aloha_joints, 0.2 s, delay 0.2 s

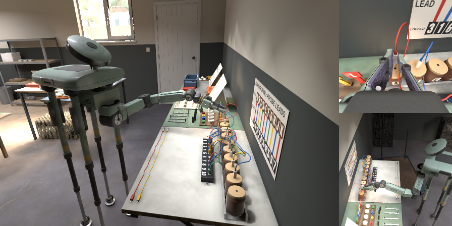R joints -96 90 78 92 -74 -36 -17, 785 486 997, 89 24 -40, 26 -96 0, 11. Torso joints 600. Base. Camera 1137 -781 1501, -49 79 -38, 86 51 -3
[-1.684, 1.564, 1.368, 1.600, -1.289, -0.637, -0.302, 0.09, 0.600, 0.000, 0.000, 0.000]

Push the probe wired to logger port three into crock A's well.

[-1.691, 1.521, 1.404, 1.613, -1.233, -0.600, -0.320, 0.00, 0.602, 0.000, 0.000, 0.000]
